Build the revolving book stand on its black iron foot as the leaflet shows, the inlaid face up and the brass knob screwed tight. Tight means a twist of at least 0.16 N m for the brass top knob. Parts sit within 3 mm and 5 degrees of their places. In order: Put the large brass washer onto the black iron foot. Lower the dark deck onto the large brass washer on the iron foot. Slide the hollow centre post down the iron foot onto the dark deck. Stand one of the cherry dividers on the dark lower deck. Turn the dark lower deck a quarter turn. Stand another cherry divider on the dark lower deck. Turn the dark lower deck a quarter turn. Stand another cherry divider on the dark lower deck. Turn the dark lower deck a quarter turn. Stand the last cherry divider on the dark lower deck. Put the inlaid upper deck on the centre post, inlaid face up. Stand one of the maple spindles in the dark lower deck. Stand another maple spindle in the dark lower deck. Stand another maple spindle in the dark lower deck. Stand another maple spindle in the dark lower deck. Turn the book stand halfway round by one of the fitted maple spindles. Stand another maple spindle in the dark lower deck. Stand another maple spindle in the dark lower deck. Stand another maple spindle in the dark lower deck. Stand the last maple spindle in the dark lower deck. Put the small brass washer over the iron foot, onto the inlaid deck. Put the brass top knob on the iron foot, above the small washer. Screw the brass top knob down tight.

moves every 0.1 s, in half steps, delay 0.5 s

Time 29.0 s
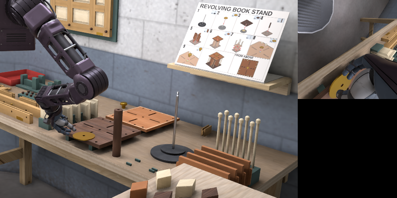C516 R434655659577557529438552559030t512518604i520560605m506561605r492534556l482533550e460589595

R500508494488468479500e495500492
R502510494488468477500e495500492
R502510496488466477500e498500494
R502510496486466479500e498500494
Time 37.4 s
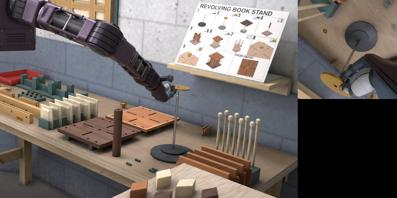C516 R530607658556491582502600509000t512532604i521543605m505543605r491536547l482535543e471551575

R496518500507500491500t504529484i495489495
R498512500506500494500
R498506500
R498504502i497486493
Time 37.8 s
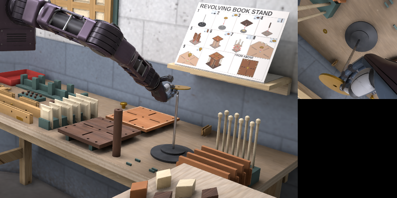C516 R530607658556490582503599510000t512532604i522542605m505543605r491536547l482535543e471553575

R496508502
R496512500
R498514500i495491496m498486492
R498512500500500498500
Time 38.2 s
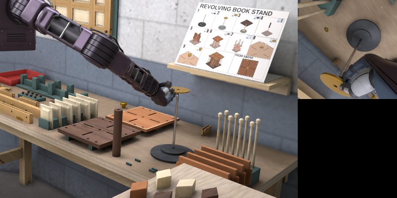C516 R530610658556484582508599514000t512532604i518543605m506543605r491536547l482535543e468561574

hold
Ri497486494m499487493
hold
Ri498484493
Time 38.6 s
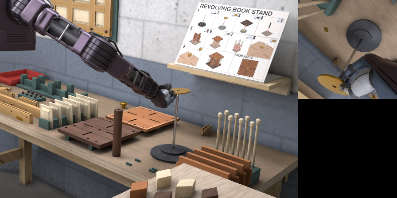C516 R529612658556484582508599514000t512532604i522541605m506543605r491536547l482535543e467563575

hold
hold
hold
R496496502
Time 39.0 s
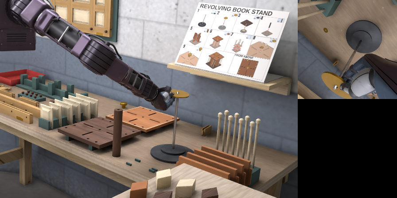C516 R530614658555484582508599514000t512532604i518544606m505543605r491536547l482535543e467564575

hold
hold
hold
R498508502
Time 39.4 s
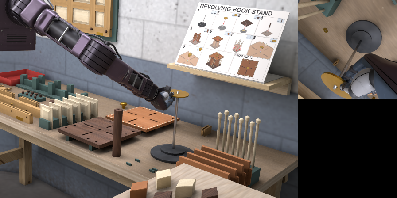C516 R529614658555484582508599514000t512532604i518543606m505543605r491536547l482535543e467564575

R498522502
R496540502
R496554502
R498574500
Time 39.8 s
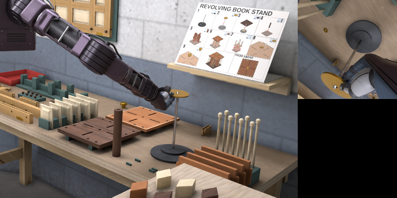C516 R529614658555484582508599514000t512532604i518543606m505543605r491536547l482535543e467564575

R498590502
R498600502
R498602502
R496600500496502502500
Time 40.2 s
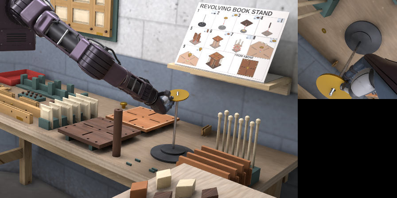C516 R529621658555484582508599514000t512533603i518543606m505543606r491536547l482535543e465571577

R496594502490502507500t503528485i498485493
R496578504481500513500
R498558504473500518500
R500544502471500518500
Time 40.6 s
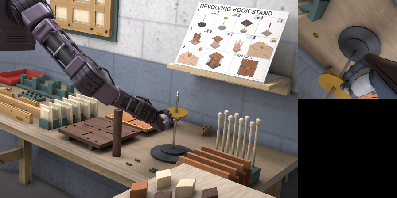C516 R530639658555484582508599514000t512533603i518543606m505543606r491536547l482535543e458587586

R500536500475500516500
R500530502483500511500
R500524502
R498514502
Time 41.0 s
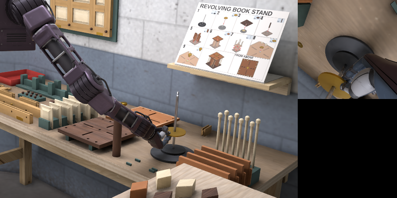C516 R529656659556497583501600503000t511533603i518543606m505543606r491536547l482535543e458591596

hold
hold
hold
R498496502t501515494i499492496m499493496
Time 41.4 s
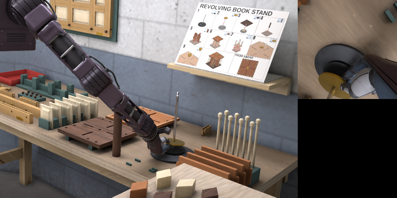C516 R529663658556512582493599491000t511533603i518543606m505543606r491536547l482535543e463589602

R498494502t500501500i500499500m500499500
R500492502t500498500i500502500m500502500
R498492500t500500499
R494492494t500498500i500503500m500502500
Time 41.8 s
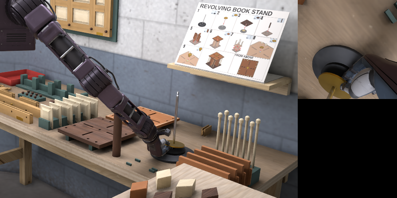C516 R529664658556512582492599491000t511533604i518543606m505543605r491536547l482535543e463589603

R489494489t500495500i500507499m500507499r500500501l500500501
R482494477t501495501i500509499m500508499r500499503l500500502
R478492467t501497500i501509498r500497504l500499503
R471474460i502506497m500502500r500499505l501498505
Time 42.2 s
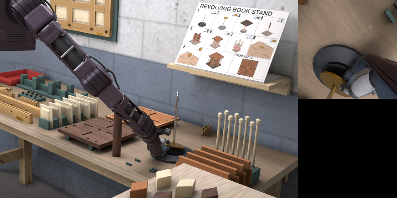C516 R529663658556512582493599491003t511530604i518545606m505546606r491536547l482535543e463589602

R469456458t501500500i501500499l500499503
R471450462i501498500r500500502l500500502
R476454472i500497501m500499500r500500502l500500501
R485472485i500498501l501499502
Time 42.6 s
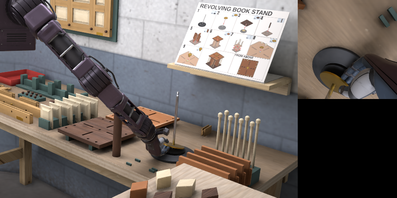C516 R527662655556512582493599491015t512526604i518554606m505554605r492534549l482535545e462587596

R494488494r500500502
R498498500l500500501
Rr500500501l500500501
hold
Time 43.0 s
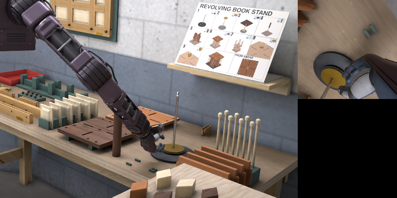C516 R521654647556512582493599491015t513526604i520554605m505553605r492534553l482533548e464578582

Rt500499500i500502500
Rt500492502i500511502m500506501r500500503l500500501
Rt500479502i500523502m500516503r499501521l501498512
Rt500472500i498528500m499529501r497522542l499508532
Rt500472497i498525497m498530499r497547543l495535539
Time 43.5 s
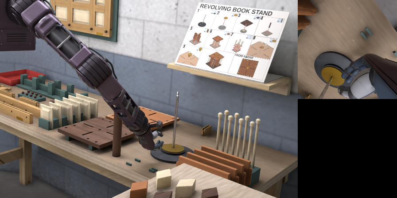C516 R521653646556512582493599491014t513526604i520553605m505553605r492534555l482533550e464577581

Rt500481497r499550525l493552524
Rm499510498r500536505
Rr501515498l499522496
Rr500508499l501509496
R488498497l500506497
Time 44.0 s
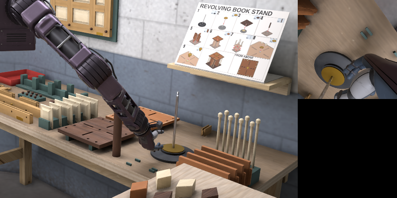C516 R521653646556512582493599491060t513504606i519579607m505574608r490542589l483533574e463577581

R465496486498502502500r500502500
R436496476t500512501i500488501m500488500r500488500l500493503
R410494470496502504500
R392494473494502504500t500514501i500489500m500488500r500489499l500492504
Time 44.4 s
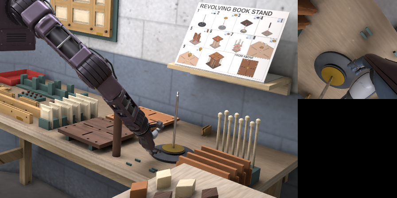C516 R521653646556512582493599491080t513489603i518588605m503589605r490587602l476583588e463577581

R382492482494502504500t500512500i500491499m500488500r500489500l500492503
R377494495494502506500t500512500i500490500m500488500r500488500l500484502e475490464
R378494507494500506500t500512500i500488500m500488500r500488500
R379496516492500507500t500503500i500498500m500499500r500493500l500494499
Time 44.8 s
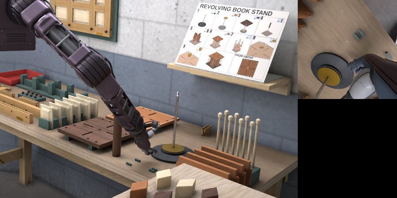C516 R513653643556513582491599490074t513495604i518581606m503583605r490583603l477583588e461573574

R380498528492502507500t501512498i500494499m500497499r500494500l500498499
R382504538492502507500t500503500i500496500m500496500
R385508544492502507500t500503500
R389516550492502507500t500503500i500498500m500499500
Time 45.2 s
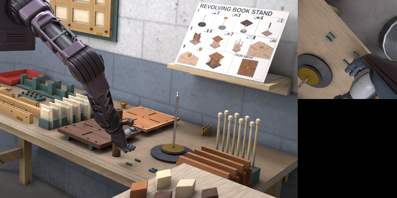C516 R490652640557519580487598486045t513510605i518568605m503568605r490569602l477568593e457570567

R396524555490504507500t501516496i500492498m500497499
R406538563490504505500t500499500i499500500m500499500
R423554568488506505500i500502500
R448560562488504505500i500504501
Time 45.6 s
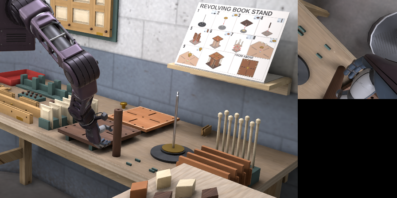C516 R467652645557525578483597481031t513519604i518561605m503563605r490562602l477563591e455577569

R471554550490504505500
R490536531494502502500
R497518514
hold
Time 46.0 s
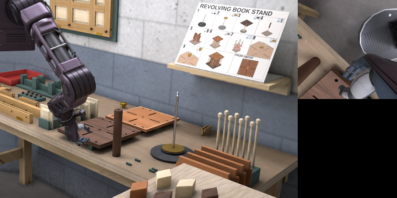C516 R447658656558532575479595476022t513525603i517558605m503560605r490561602l477563591e450592582

hold
hold
hold
hold
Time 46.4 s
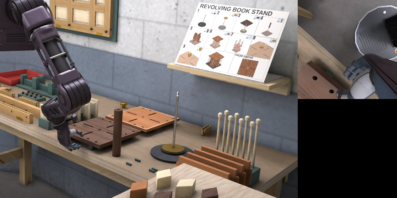C516 R442667664559537572476593471030t513518604i518561605m503561605r490561602l477563591e447598591

R500502502
R502502502
hold
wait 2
R509500513
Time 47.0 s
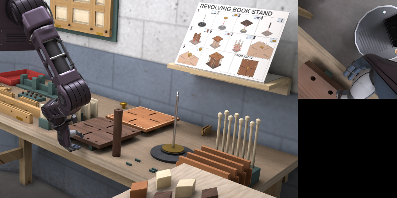C516 R442668664559537572476593471030t513518604i518561605m503561605r490561602l477563591e447598591

R520500527
R529500536
R528500534
R526500534
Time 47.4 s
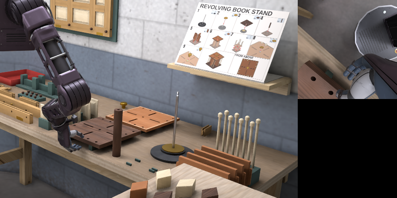C516 R442668664559537572476593471030t513518604i518561605m503561605r490561602l477563591e447598591

R524500532
R522500529
R520500527m500501500
R513502519
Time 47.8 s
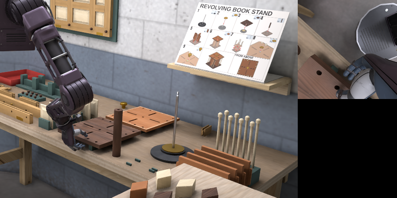C516 R447668670559537572476593471030t513518604i518561605m503560605r490561602l477563591e450599595

hold
Rm500502500
Rt500505500i500495500m500496500r500495500l500498501
hold
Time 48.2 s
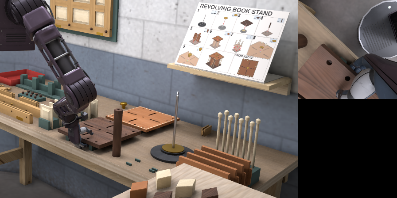C516 R451668675559538572476593471029t513518604i518561605m503560605r490561602l477563591e452598599

Ri500495500m500495500r500495500l500499500
Rt500504500i500501500m500495500r500495500
Rt500504500m500495500r500495500
Rm500495500r500495500
Rt500503500m501500500r500499500
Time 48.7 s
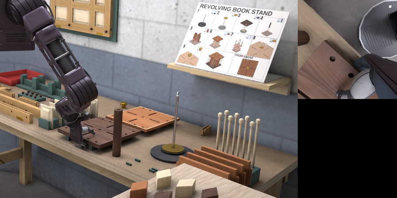C516 R452668676559538572476592471025t513520604i518558605m503558605r490559602l476564592e452598600

Rt500505499i500496499m500498499r500498499l500499500
Rt501517494i500490497m500495497r500496498l500498500
Rt503526488i499485495m500491496r500494498l501497500
Rt503527487m501490496r501494498
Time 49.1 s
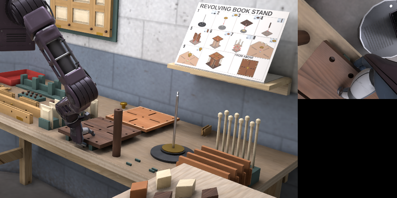C516 R452668676559537572476593471018t513525604i518558605m503553606r489554603l476563591e452598600

Rt503527488l500497500
Rt503526488i500489497
Rm500490496
Rl500497500
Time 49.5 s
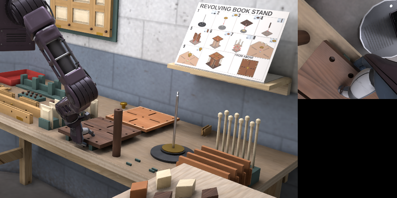C516 R452668676559537572477593471012t513528604i517553604m503552605r489553602l477562591e452598600

hold
R500496500504502498500
R498492500512500493500
R498488500519500487500
R498486500523500484500t503528487i500488496m500488495r500494498
R500484500525502482500l500498500
R498484500527500482500
R498482500527500482500e479506481
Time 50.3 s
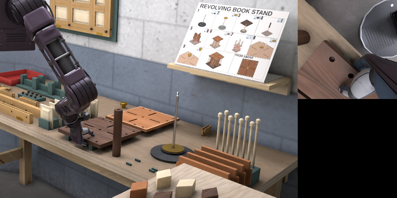C516 R452668676560534572478594473012t513528604i517552604m504552605r490553602l477559591e451599599

R498476500527500480500e481506483
R498472500527500480500e483506485
R498470500529500480500
R500462500529500482500i499490497l500499500
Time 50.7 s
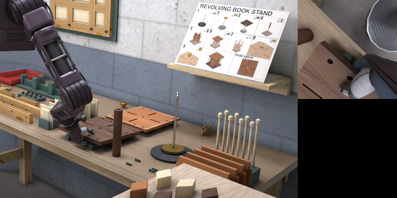C516 R452665676563516576489599488010t513529604i518552604m503552605r489553602l477557591e446601595

R498450502525500482500
R498442502521500485500
R498444502517500487500
R500456502513500491500
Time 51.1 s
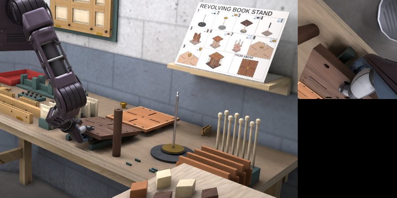C516 R452660676563495577502600505011t513528604i518551604m503552605r489552602l477557591e443602592

hold
hold
hold
R503476510
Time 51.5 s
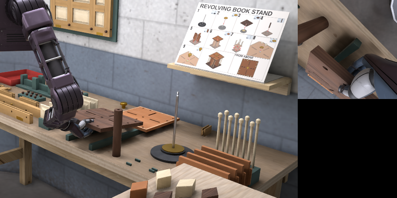C516 R452650676562478576512598519012t512528604i518551604m503553605r489552602l477556591e442601589

R509452515
R521424521
R531408518504500496500e538470493
R545398513
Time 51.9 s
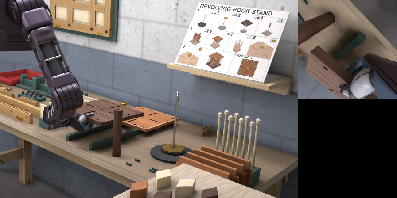C516 R453646676561474575514597522012t512528604i518551604m503553605r489552602l477556591e442601588

R556400504504500494500t505529486i499490497m501486494r501496499l500499500
R568408491504500494500
R575414479504500494500
R582424468
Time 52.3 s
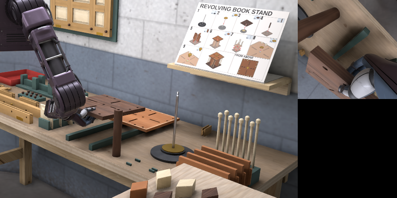C516 R455636678561475575514597522012t512528604i518551604m503553605r489552602l477556591e447597587

R588432462504498496500
R589444456
R591454452504496500500
R593462447506496500500
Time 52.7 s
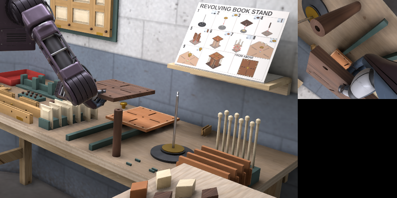C516 R467618678560473575516596521012t513528604i517552604m502553605r490552602l477555591e456586582

R594468443506496502500
R596474441504498502500
R596482441
R596490443504500502500
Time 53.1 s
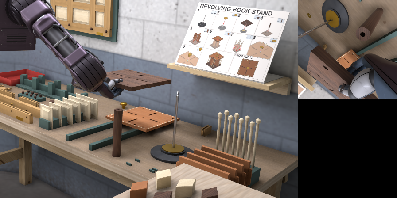C516 R484606670559473576517596521012t513528604i517552604m502553605r490552602l477555591e461571571

R594496443504500500500
R588502446504502498500
R579506454504502496500
R560514466
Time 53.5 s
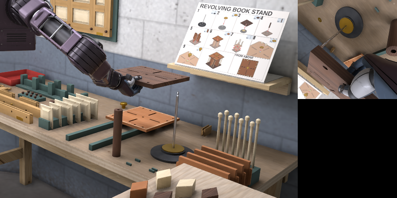C516 R503601658557473577515596523012t513528604i517552604m502553605r490552602l477555591e459559563

R537520477504504498500
R515514487504506498500
R504502498
hold
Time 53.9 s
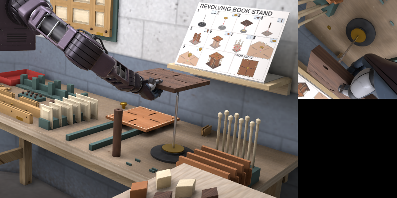C516 R521601647557472577515596523012t513528604i517552604m502553605r490552602l477555591e457561561

R497492508
Rt503528486m502485493r500496499l500499500
R497494510506500498500
R493500513506502496500
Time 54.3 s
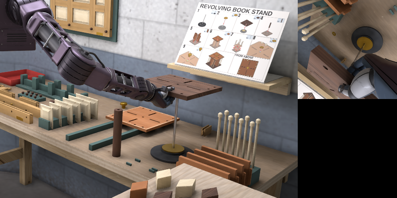C516 R529606642558472576516596523012t513528604i517552604m502553605r490552602l477555591e453570562

R493504513506502494500
hold
hold
hold
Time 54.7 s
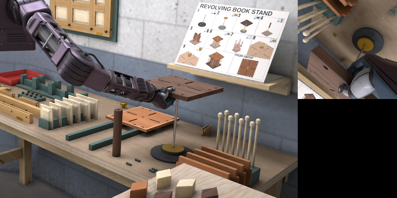C516 R529606642559472576516596523012t513528604i517552604m503553605r490552602l477554591e452571563

hold
hold
R495494508504498498500
R495494508504496498500e490520505
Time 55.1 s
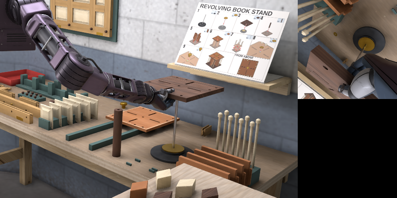C516 R529607642559470575519595524012t513528604i517552604m503553605r490552602l477554591e451574564

Re490518505
Re492512503
R496494504504500500500e490514503
Re492514503
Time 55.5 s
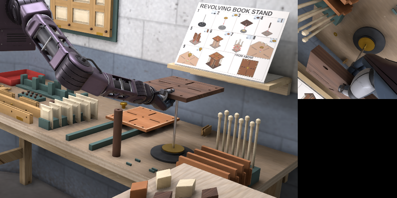C516 R529607642559470575519595524012t513528604i517552604m503553605r490552602l477554591e451574564

Re492512503
R496492506e494512504
Re492512505
Re492514505
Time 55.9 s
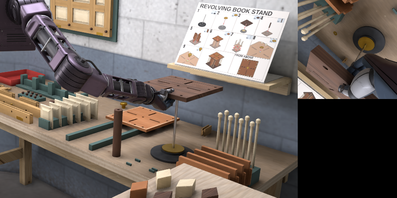C516 R528607643557469576519595524012t513528604i517552605m503553605r490552602l477554591e450575564

Re492514503
Re494514504
Re494512502
Re492512505
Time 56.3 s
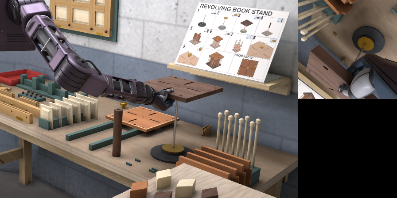C516 R528607643557470576518595524012t513528604i517552604m503553605r490552602l477554591e450575564

Re494512504
Re494512504
Re492514503
Re492514503
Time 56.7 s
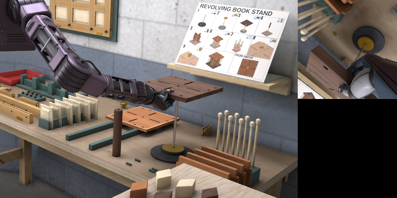C516 R528607643557470576518595525012t513528604i517552604m503553605r490552602l477554591e450575564

Re492514505
Re492512505
Re492512505
Re492514503
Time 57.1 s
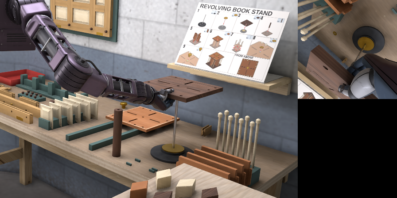C516 R528607643557470576518595524012t513528604i517552604m503553605r490552602l477554591e450575564

Re492514503
Re494512502
Re494512504
Ri500491497l500499500e494512504
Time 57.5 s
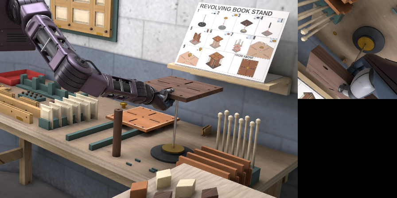C516 R528607643557470576518595524012t513528604i517552604m503553605r490552602l477554591e450575564

Re492512505
hold
hold
R498498504
